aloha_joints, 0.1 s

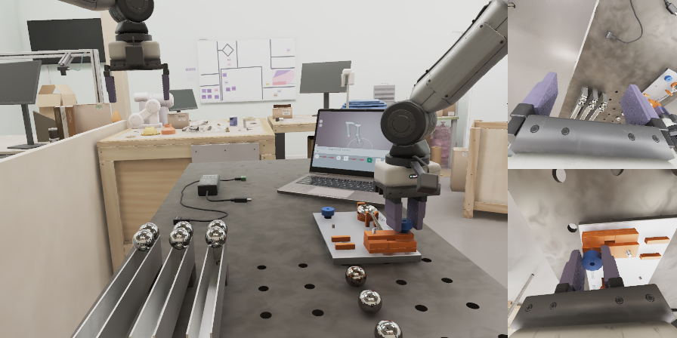R joints 15 68 -72 93 53 -42 -135, 269 -468 1014, 0 0 -100, 13 99 0, 27. L joints 74 7 -97 74 77 -77 69, 542 -34 1242, 0 0 -100, 0 -100 0, 94. Torso joints 742. Base. Camera -298 -71 1262, 95 -22 -22, -23 -97 -4
[1.298, 0.123, -1.700, 1.284, 1.351, -1.343, 1.205, 1.00, 0.263, 1.192, -1.249, 1.631, 0.920, -0.731, -2.357, 0.28, 0.742, 0.000, 0.000, 0.000]

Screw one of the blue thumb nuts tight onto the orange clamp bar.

[1.298, 0.124, -1.700, 1.285, 1.351, -1.343, 1.205, 1.00, 0.195, 1.182, -1.158, 1.634, 0.913, -0.756, -1.875, 0.19, 0.742, 0.000, 0.000, 0.000]
